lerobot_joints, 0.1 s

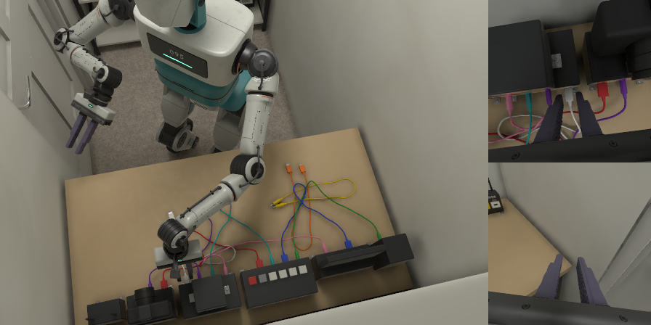R joints 29 44 -49 141 -1 -93 64, 488 -202 949, 86 -7 -50, -8 -100 0, 28. L joints 66 21 -41 56 33 -97 56, 666 310 888, 23 20 -95, 65 -76 0, 25. Torso joints 343. Base. Camera 766 485 2255, -35 -13 -93, -47 88 5
{"right_j1.pos": 28.7, "right_j2.pos": 44.4, "right_j3.pos": -48.6, "right_j4.pos": 141.3, "right_j5.pos": -1.3, "right_j6.pos": -92.8, "right_j7.pos": 64.1, "right_grip.pos": 22, "left_j1.pos": 66.4, "left_j2.pos": 20.8, "left_j3.pos": -41.4, "left_j4.pos": 55.8, "left_j5.pos": 32.6, "left_j6.pos": -96.9, "left_j7.pos": 56.1, "left_grip.pos": 19, "t1.pos": 342.9, "forward.pos": 0.0, "left.pos": 0.0, "turn_left.pos": 0.0}

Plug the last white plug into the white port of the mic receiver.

{"right_j1.pos": 28.7, "right_j2.pos": 44.3, "right_j3.pos": -48.6, "right_j4.pos": 141.3, "right_j5.pos": -1.3, "right_j6.pos": -92.8, "right_j7.pos": 64.1, "right_grip.pos": 22, "left_j1.pos": 65.8, "left_j2.pos": 22.3, "left_j3.pos": -41.1, "left_j4.pos": 64.7, "left_j5.pos": 33.6, "left_j6.pos": -101.3, "left_j7.pos": 55.6, "left_grip.pos": 19, "t1.pos": 342.8, "forward.pos": 0.0, "left.pos": 0.0, "turn_left.pos": 0.0}
